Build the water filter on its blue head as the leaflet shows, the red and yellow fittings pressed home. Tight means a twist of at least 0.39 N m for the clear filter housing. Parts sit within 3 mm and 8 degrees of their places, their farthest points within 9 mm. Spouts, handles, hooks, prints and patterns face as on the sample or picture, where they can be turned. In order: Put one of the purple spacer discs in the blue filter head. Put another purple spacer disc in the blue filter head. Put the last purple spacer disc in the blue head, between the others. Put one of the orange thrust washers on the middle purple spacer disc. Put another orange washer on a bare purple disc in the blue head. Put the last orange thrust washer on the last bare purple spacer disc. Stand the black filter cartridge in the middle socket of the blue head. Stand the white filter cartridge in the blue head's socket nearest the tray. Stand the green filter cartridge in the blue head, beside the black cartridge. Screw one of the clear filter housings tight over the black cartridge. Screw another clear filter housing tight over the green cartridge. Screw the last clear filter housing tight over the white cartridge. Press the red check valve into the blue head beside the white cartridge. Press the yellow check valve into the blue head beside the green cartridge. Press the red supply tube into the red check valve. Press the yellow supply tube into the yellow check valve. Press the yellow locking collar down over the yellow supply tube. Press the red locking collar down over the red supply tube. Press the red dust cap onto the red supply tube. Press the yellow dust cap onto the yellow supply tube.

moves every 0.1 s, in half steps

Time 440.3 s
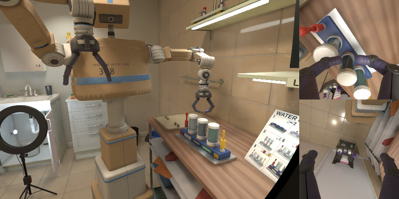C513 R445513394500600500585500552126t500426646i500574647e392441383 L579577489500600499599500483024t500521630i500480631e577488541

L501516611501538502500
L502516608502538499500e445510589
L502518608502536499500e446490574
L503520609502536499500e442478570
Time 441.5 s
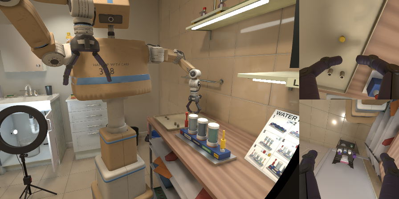C513 R445513394500600500585500552126t500426646i500574647e392441383 L582598553500600500560500420024t500521630i500480630e550489574

L499566535500518500500e520528483
L500550518500510497500e515532487
L499532508500506497500e486548505
L496514501e474542512
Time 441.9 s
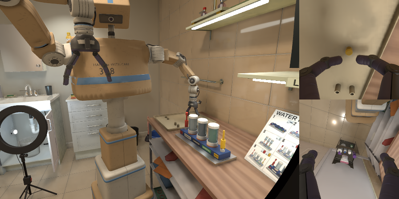C513 R445513394500600500585500552126t500426646i500574647e392441383 L583611560500600500550500414024t500521630i500480631e552496572

L493504498500500500500
hold
L499496498
hold
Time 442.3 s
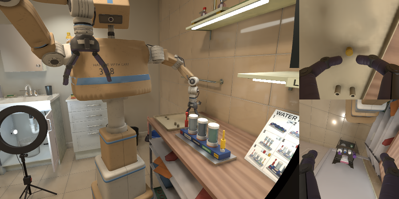C513 R445513394500600500585500552126t500426646i500574647e392441383 L582612560500600500550500414024t500521630i500480631e550499573

hold
L500504503e483526505
L498514501e473550505
L497524500e473562500
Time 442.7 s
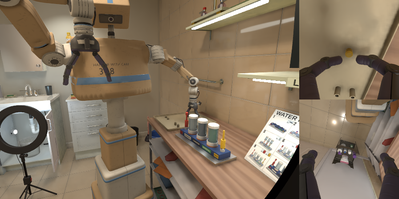C513 R445513394500600500585500552126t500426646i500574647e392441383 L583613560500600500550500414024t500521630i500480631e547504574

L497528500e476560494
L496524498e481548493
L496518498e486534493
Le493516495
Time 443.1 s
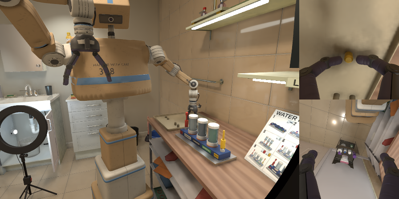C513 R445513394500600500585500552126t500426646i500574647e392441383 L582619560500600500550500414024t500521630i500480631e543514573

L498500501
hold
Lt500495500i500505500
hold
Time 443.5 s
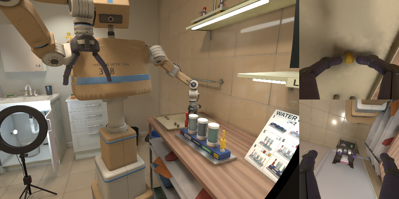C513 R445513394500600500585500552126t500426646i500574647e392441383 L582619560500600500550500414023t500520630i500480631e542514572

Li500505500
Lt500497500i500505500
Li500502500
Lt500500499i500503498
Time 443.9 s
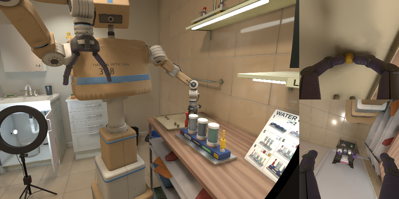C513 R445513394500600500585500552126t500426646i500574647e392441383 L582619560500600500550500414014t500516630i500485631e542514572

Lt500498498i500507496
Lt500496497i500510494
L497496500i500508496
L497490500t500494497i500509496
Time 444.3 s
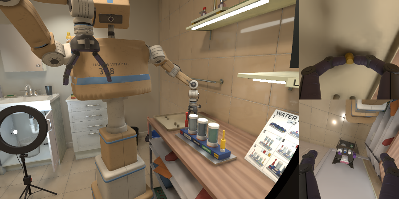C513 R445513394500600500585500552126t500426646i500574647e392441383 L582619560500600500550500414012t500516629i500487629e542514572

L497482500e493500504
L496472501e485500508
L497464503t500494497e489494509
L498466501
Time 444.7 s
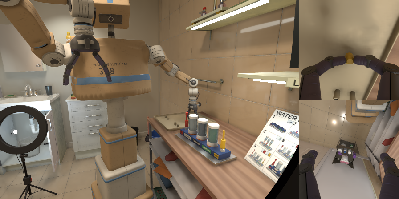C513 R445513394500600500585500552126t500426646i500574647e392441383 L582615560500600500550500414012t500516629i500487630e540513574

L497476500
L497488500
hold
hold
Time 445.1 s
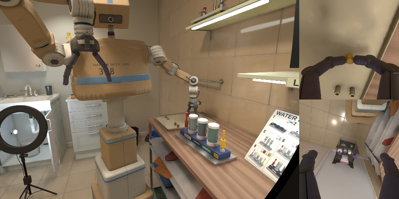C513 R445513394500600500585500552126t500426646i500574647e392441383 L582612560500600500550500414012t500516629i500487630e540512575

L499486496500502500500
L501474486500506500500
L510464462500514500500
L517458437500522500500
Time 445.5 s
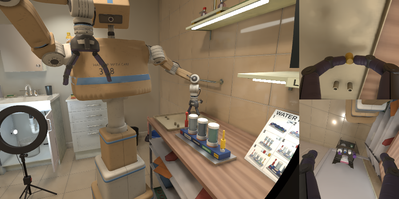C513 R445513394500600500585500552126t500426646i500574647e392441383 L584607555500600500544500410012t500516629i500487630e542510575

L522458416500528500500e544490477
L526460405500530500500e557484468
L526466400500530500500e574468457
L524466397498532501500e586448446
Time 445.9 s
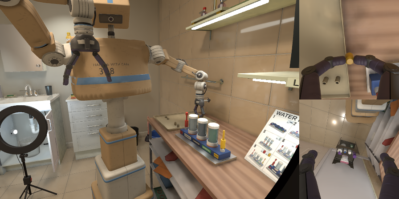C513 R445513394500600500585500552126t500426646i500574647e392441383 L589600535501600501525501403012t500516629i500487630e553506569

L524466397498534501500e588436433
L522468398498532501500e583438422
L519468398500532500500e572446418
L518468399499532498500e559462416
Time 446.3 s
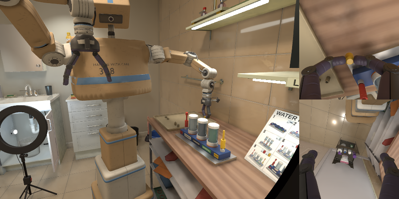C513 R445513394500600500585500552126t500426646i500574647e392441383 L594594514500600501501501400012t500516629i500487630e570494553

L517468398497532500500e547472414
Re503500500 L518466396498532501500e541484413
L515468396500532500500
L510470396500532500500
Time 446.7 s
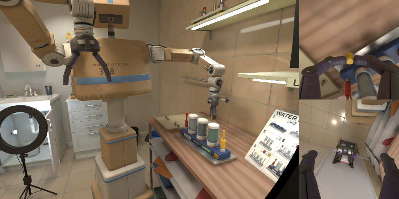C513 R445513394500600500585500552126t500426646i500574647e392441383 L598588493500600500478500402012t500516629i500487630e578490536

L513466393498532494500
L508468400498532489500
L505470405497530481500
L500472409497528476500
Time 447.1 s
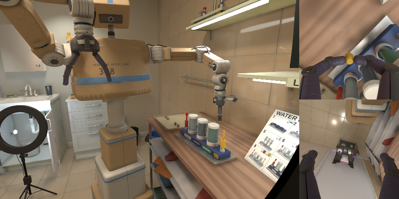C513 R445513394500600500585500552126t500426646i500574647e392441383 L600583472509600498458502409012t500516629i500487630e582488520

L496472413499526472500
L491472414500526473500e498482422
L488472407501528477500
L481472405504530486500
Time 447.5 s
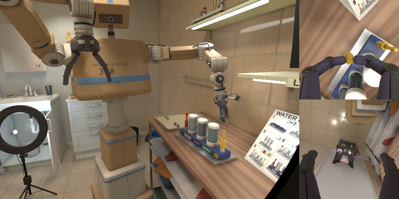C513 R445513394500600500585500552126t500426646i500574647e392441383 L599578453525597496442511419012t500516629i500487630e582484505

L469474407506530498500
L460476412508528509500
L456484429509524516500
L458494452506520519500
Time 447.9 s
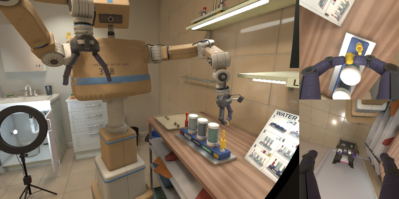C513 R445513394500600500585500552126t500426646i500574647e392441384 L592574437518598498427511432012t500516629i500487630e578482488

L470506475504514523500
L484514490504508526500
L494514500503502521500
L497508500502500514500
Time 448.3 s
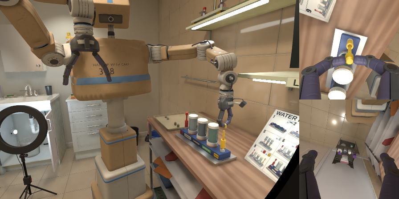C513 R445513394500600500585500552126t500426646i500574647e392441384 L589577434503600499423502436012t500516629i500487630e576484483

hold
hold
hold
L497502505
L497510505
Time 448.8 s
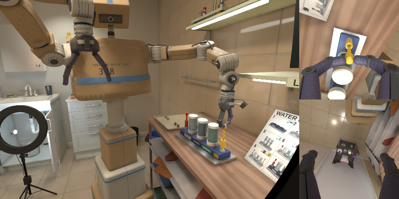C513 R445513394500600500585500552126t500426646i500574647e392441384 L589578434500600500423500436012t500516629i500487630e575485482

L495516504
L497518503
L497518503
L497514503
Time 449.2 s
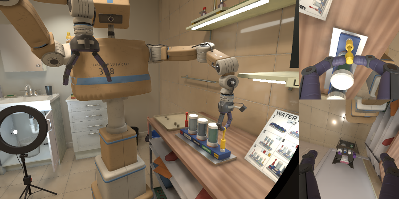C513 R445513394500600500585500552126t500426646i500574647e392441384 L588582435500600500423500436012t500515629i500487630e575487482

L497506503500500500500
hold
L497498503
hold
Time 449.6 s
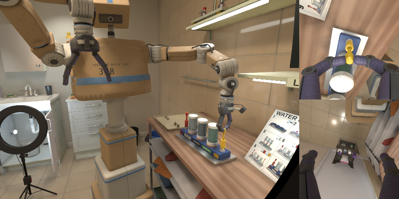C513 R445513394500600500585500552126t500426646i500574647e392441384 L588583435500600500423500436012t500515629i500487630e575488481

Lt500495498i500506498
Lt500498499i500502499
Lt500501500i500499500
Lt500503500i500497500
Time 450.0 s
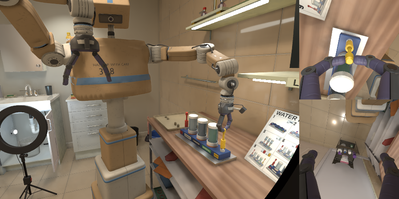C513 R445513394500600500585500552126t500426646i500574647e392441384 L588583435500600500423500436013t500516629i500486630e575488481

Lt500503500
hold
Li500498500
L497490500
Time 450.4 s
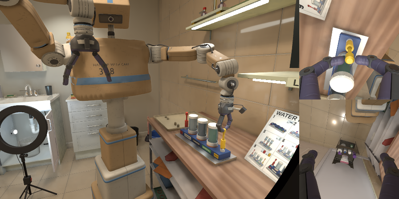C513 R445513394500600500585500552126t500426646i500574647e392441384 L588583435500600500423500436018t500519629i500484630e575488481

L496484501t500500501
L496480501
L497480503
hold
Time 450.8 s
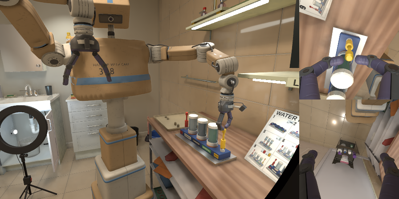C513 R445513394500600500585500552126t500426646i500574647e392441384 L588581435500600500423500436019t500519630i500483630e575487482

L497492503
hold
Lt500495500i500504500
hold
Lt500495500i500504500
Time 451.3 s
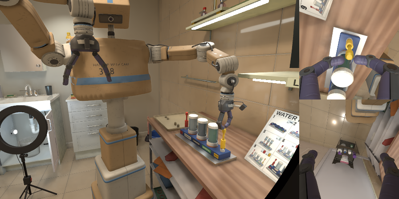C513 R445513394500600500585500552126t500426646i500574647e392441384 L588580435500600500423500436014t500515630i500485630e575486482

Lt500497500i500505500
Lt500497500
Lt500497500i500504500
Lt500497500i500505500
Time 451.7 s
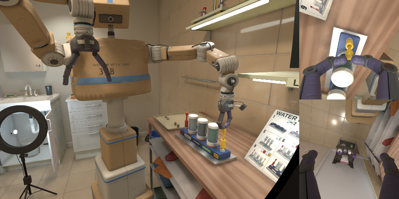C513 R445513394500600500585500552126t500426646i500574647e392441384 L588580435500600500423500436006t500512630i500489630e575486482

Lt500496500
Lt500496500i500505500
Lt500496500i500504500
L496500501t500501500i500501500
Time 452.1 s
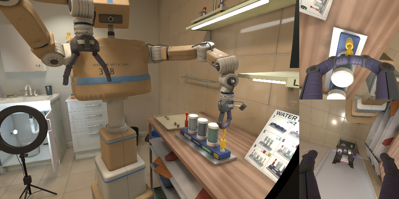C513 R445513394500600500585500552126t500426646i500574647e392441384 L588580435500600500423500436000t500508630i500493631e575486482

L496506501t500498498i500503498
L497512503t500498498i500504498
L495516504t500495497i500508496
L495520507t500489494i500517490
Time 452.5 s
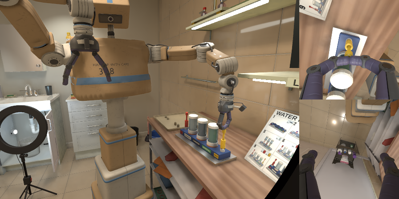C513 R445513394500600500585500552126t500426646i500574647e392441383 L588581434500600500423500436000t500507628i500495629e575487482

L495524507t500483489i500525481
L497526508t500483489
Lt500484490
hold
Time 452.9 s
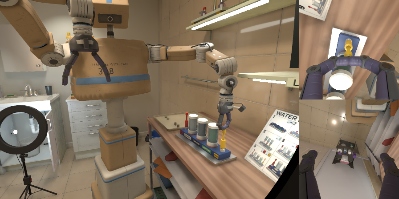C513 R445513394500600500585500552126t500426646i500574647e392441383 L588582434501600499423500436000t500506626i500495627e575488481

hold
L498514507t500487493i500521487
L498504507t500489496i500518491
L500496506t500491497i500516493
L501488504t500492497i500514493
